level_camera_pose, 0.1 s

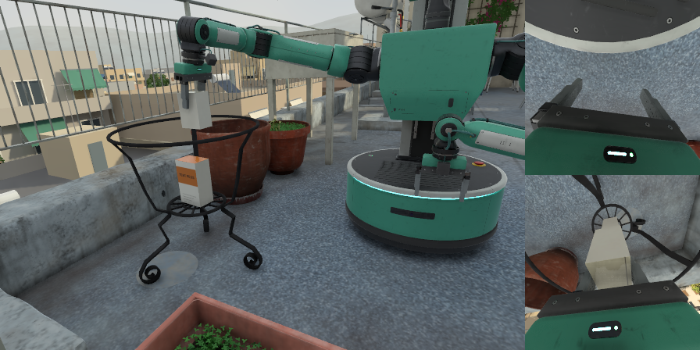R -223 98 984, -15 98 12, -58 1 -82, 54. L 523 401 867, 0 100 0, 88 0 -48, 110. Camera 693, -2 34 94, 100 5 0
R444525496485598512442501418054 L631600467500600500588500452110

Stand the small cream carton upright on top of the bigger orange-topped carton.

R438534502485598512442501419052
